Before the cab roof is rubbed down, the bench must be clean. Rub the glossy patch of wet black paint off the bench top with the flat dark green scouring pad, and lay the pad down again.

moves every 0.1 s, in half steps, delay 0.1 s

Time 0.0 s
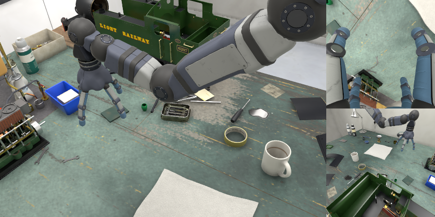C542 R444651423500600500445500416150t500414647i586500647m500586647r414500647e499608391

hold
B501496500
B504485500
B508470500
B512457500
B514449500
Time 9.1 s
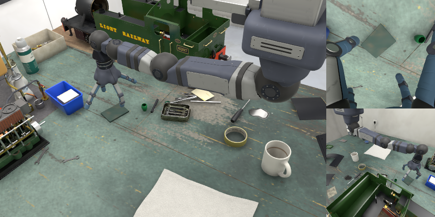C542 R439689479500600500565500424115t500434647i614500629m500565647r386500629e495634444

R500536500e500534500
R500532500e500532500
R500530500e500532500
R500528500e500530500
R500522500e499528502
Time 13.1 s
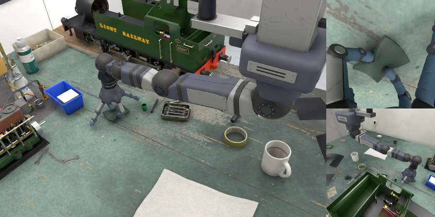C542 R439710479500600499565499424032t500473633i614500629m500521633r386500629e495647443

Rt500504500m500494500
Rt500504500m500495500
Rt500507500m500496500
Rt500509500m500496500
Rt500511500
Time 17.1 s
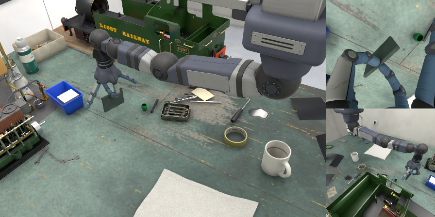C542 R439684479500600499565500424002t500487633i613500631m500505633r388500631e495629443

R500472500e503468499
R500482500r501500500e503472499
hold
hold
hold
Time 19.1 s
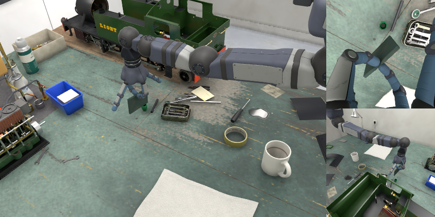C542 R473681467500600500571499429002t500487633i613500631m500505633r387500631e531624436

B442466520
B441466520
B442467519
B444468519
B447470518
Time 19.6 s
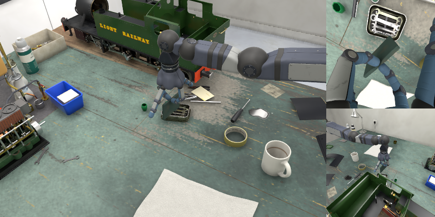C542 R505681458500600500576500435002t500487633i613500631m500505633r387500631e566624432

B451472516
B457475514
B463478513
B469483511
B476487508
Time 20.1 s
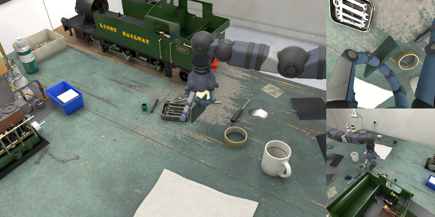C542 R528681453500600500579500439002t500487633i613500631m500505633r387500631e590624430

B484491505
B492495503
B495496501
B490489500
B481478500
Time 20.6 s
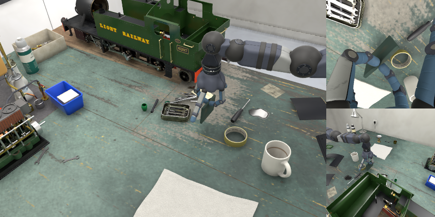C542 R534680453500600499580500440002t500487633i613500631m500505633r387500631e597624431

B472467500
B466460501
B463456501
B462456501
B464459500
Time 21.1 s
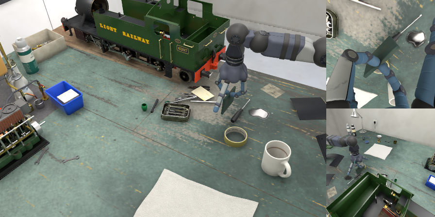C542 R559681467500600500580499440002t500487633i613500631m500505633r387500631e622624445

B470465500
B478473500
B487484501
hold
hold
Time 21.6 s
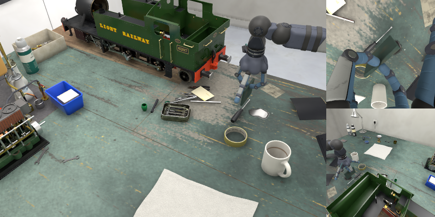C542 R574681475500600499580499440002t500487633i613500631m500505633r387500631e636624453

hold
hold
hold
hold
R508516501500502500500
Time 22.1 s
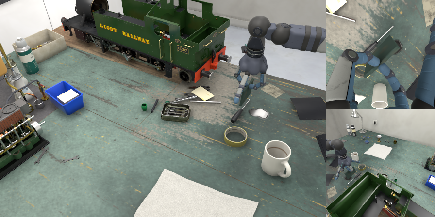C542 R573681475500600499580499440002t500487633i613500631m500505633r387500631e636624452

R518532503502504501500
R526546505502504501500
R526550505500506500500
R526550505
R525544502500504500500
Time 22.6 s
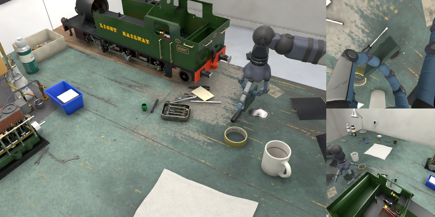C542 R580692476500600500578500437002t500487633i613500631m500505633r387500631e641640452

R522532494
R521524487
R522520483
R528520481
R529524478
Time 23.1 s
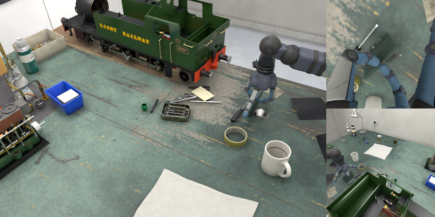C542 R586699473500600500577501436002t500487633i613500631m500505633r387500631e647652450

R529528478
R525530482
R521528487m500499499
R514522488t500498500m500504500r500500499
R509516493t500492500i501500499m500513500r499500499
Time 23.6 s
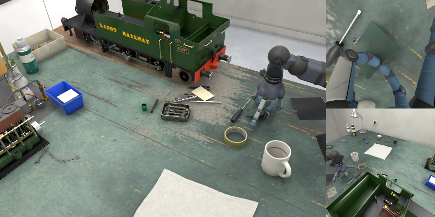C542 R592707468500600500577500436003t500486633i613500631m500506633r388500631e653662446

Rt500489500i502500498m500519499r498500498
R502502501t500491500
R500500500t500495500m500510500r499500499
hold
hold
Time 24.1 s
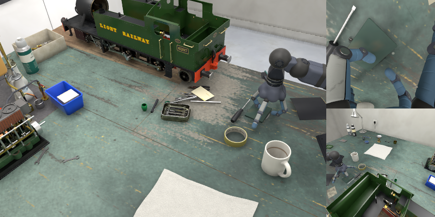C542 R593707468500600500577500436033t500475632i614500629m500524632r386500629e654662446

hold
R500498500
R497498501
R494496504
R491496507
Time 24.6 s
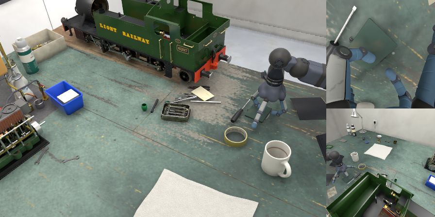C542 R592707468500600500577500436034t500475633i614500629m500525633r386500629e653661446

R485498511
R480500516
R480504516
R485506511
R491504505
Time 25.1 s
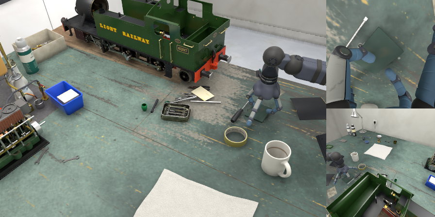C542 R588708471500600500577500436034t500475633i615500629m500525633r386500629e650656448

hold
hold
hold
hold
hold
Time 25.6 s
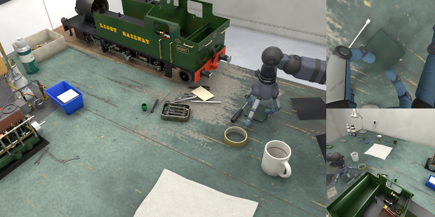C542 R587708471500600500577500436034t500475633i615500629m500525633r386500629e650656449

R498500499
hold
hold
hold
R498506504500494500500
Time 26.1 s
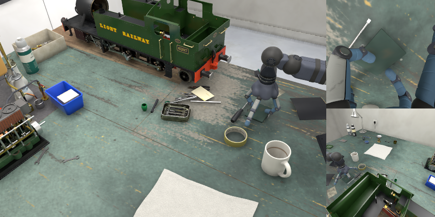C542 R587708471500600500577500436034t500475633i615500629m500525633r386500629e649656449

R498512506500490500500
R496516505500490500500
R497518503500492500500
R497514501
R498508499
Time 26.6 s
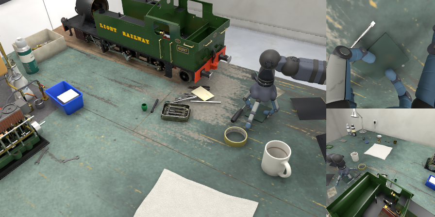C542 R586712472500600500581500442034t500475632i615500629m500525632r386500629e649655449

R495504491
R493502482
R499502478
R508502482
R518504493m499501501
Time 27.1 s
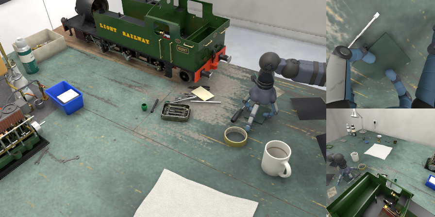C542 R586712469500600500581500442033t500475632i615500629m501524632r386500629e649656447

R523502503
R526502515
R524504525t500500501m500502501
R513504530
R503502529m501502501
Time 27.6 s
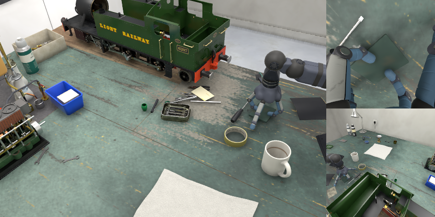C542 R591712473500600500581500442034t500475632i615500629m499525632r386500629e653660449

R490502524t500499501
R481502514m502501501
R475502498t500498501
R471502486m501499500
R477502473
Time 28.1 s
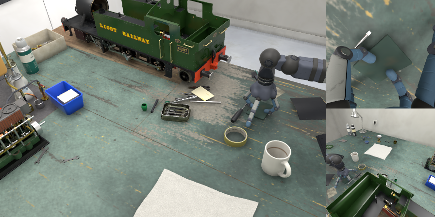C542 R586712475500600500581500442035t500476632i615500629m502527633r386500629e648653451

R486502466t500498501
R502502464t500498501
R514502471m498500501
R528504486
R535504500
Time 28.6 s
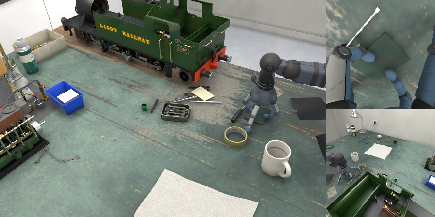C542 R587712468500600500581501442035t500473633i615500629m500524632r386500629e650658446

R535504515t500501500
R528502527m500502501
R513502536
R500504537t500501500m501502501
R484502528
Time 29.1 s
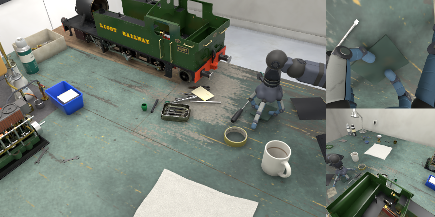C542 R592712474500600500581500442034t500475632i615500629m498525633r386500629e653660450

R472502519
R467500501m502500501
R467500486t500498501m502500500
R476502470m501499500
R487502464t500498501
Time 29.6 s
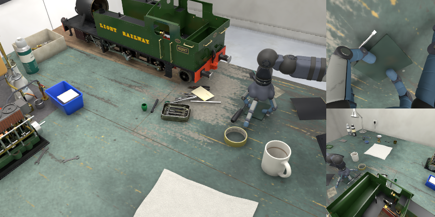C542 R584712474500600500581500442035t500475632i615500629m502526633r386500629e647651450

R504502460t500498501m499499500
R517502464m498500501
R531504474m498501500
R539502486
R541504500m499502501
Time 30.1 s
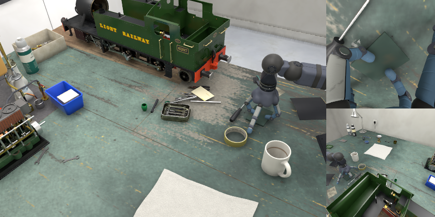C542 R589712466499600500581501442035t500473633i615500629m500524632r386500629e652661445

R537504516t500501500
R529502530
R517502537
R498502540t500501500m501502501
R484502539
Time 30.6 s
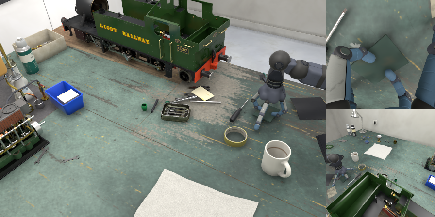C542 R594712473500600500581500442034t500475632i615500629m499526633r386500629e655662449

R470502529
R463502517
R459500500t500498501m501499500
R463500484
R476502470t500497501m500498500
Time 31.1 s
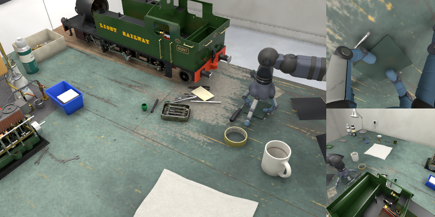C542 R585712476500600500581500442035t500476632i615500629m501526633r386500629e647651451

R489502465
R506502461t500498501
R520502463
R534502471
R540502482m499501501
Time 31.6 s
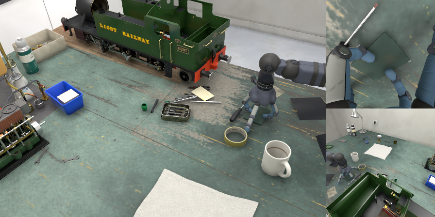C542 R587712467500600500581501442035t500473633i615500629m501524632r386500629e650658446

R543504501t500501500
R539504515m499502501
R530502528
R515502537t500501500
R498502540m501502501
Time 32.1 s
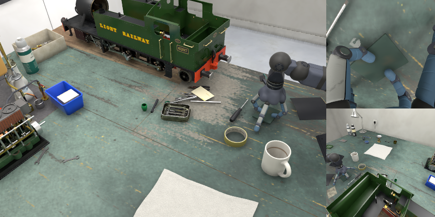C542 R594712471500600500581500442034t500475633i615500629m499525633r386500629e656663447

R484502537
R470502529m502501501
R463502517
R459500500
R463500484m501499500
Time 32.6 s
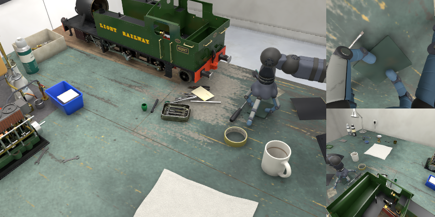C542 R587712477500600500581500442035t500476632i615500629m501527633r386500629e648652452

R476502470t500498502m500499500
R490502463m499499500
R506502459t500498501
R520502458m498500500
R528504453
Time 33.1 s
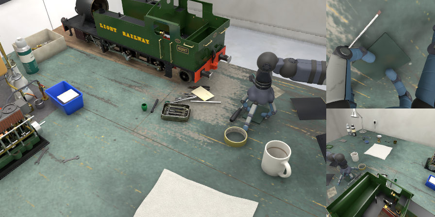C542 R585712468500600500581501442035t500474633i615500629m501525632r386500629e649655447

R531504448
R530502445m499501501
R526502444t500501500
R524504447
R523504451t500501499m499502501
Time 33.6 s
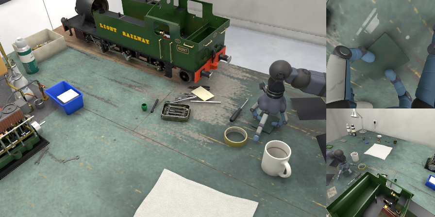C542 R592712453499600501581501442034t500474633i615500629m500524632r386500629e655666439

R520502463
R514502473
R509502484t500501500
hold
hold
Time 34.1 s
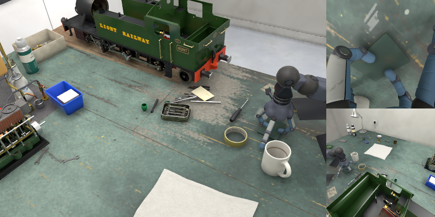C542 R594712447500600500581500442034t500475632i615500629m500524632r386500629e658669435

hold
Rm500503502
hold
R497492501
R488480502m500503501
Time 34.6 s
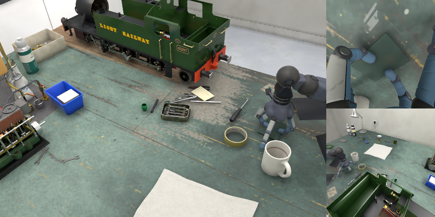C542 R594711447500600500581500442035t500475632i615500629m500526633r386500629e657668436

R472464505t500496500m500506500
R457450508t500492501m500507500
R449440509t500489505m500508504
R450436509t500489509m500509508
R456436507t500489511m500510511
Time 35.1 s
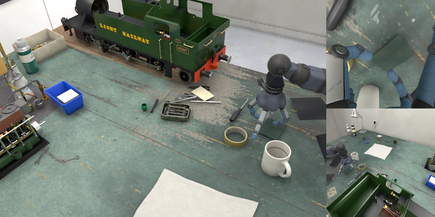C542 R583698449500600500581500442056t500464638i615500629m500536638r386500629e646655438

R462440508t500490509m500511509
R472452505t500490505m500511505
R483468504t500491502m500509502
R493484501
R496492500
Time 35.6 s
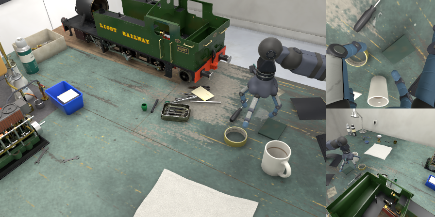C542 R577686451500600500581500442086t500449647i615500629m499551646r386500629e639644439

hold
R500500500
hold
hold
hold
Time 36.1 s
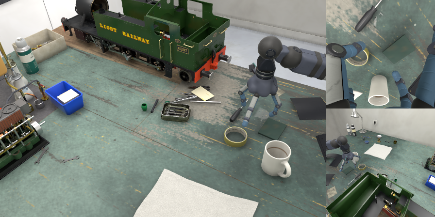C542 R576686451500600500581500442087t500448647i615500629m499552647r386500629e639643439

hold
hold
hold
hold
hold
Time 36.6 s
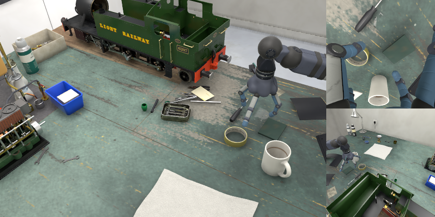C542 R576686451500600500581500442087t500448647i615500629m499552647r386500629e639643439

hold
hold
hold
hold
hold
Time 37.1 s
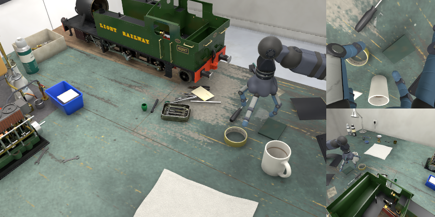C542 R576686451500600500581500442087t500448647i615500629m499552647r386500629e639643439

done
